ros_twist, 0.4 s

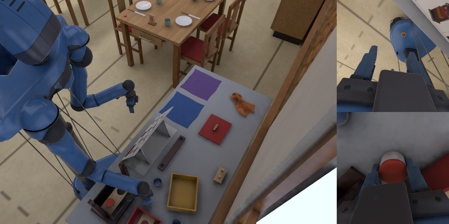R 419 -282 31, 0 0 -100, 51 -86 0, 50. L 267 290 191, 0 0 -100, 1 -100 0, 60. Base. Camera 583 -676 1531, -4 58 -82, 100 7 0

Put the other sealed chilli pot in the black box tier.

right_twist: {linear: {x: 0.000, y: 0.000, z: 0.024}, angular: {x: 0.00, y: 0.01, z: 0.00}}
right_gripper: {position: 0.044}
left_twist: {linear: {x: 0.000, y: 0.000, z: 0.000}, angular: {x: 0.00, y: 0.00, z: 0.00}}
left_gripper: {position: 0.060}
cmd_vel: {linear: {x: 0.000, y: 0.000}, angular: {z: 0.000}}
